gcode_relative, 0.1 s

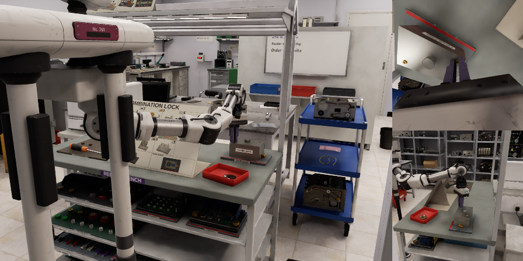R 845 -247 93, 0 -1 -100, -64 77 -1, 8. Base. Camera -567 -669 514, 89 38 -25, 40 -92 1

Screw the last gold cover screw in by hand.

G91 G1 X0.7 Y-0.5 Z-0.9 A0.0 B-0.2 C-2.4 S18.3
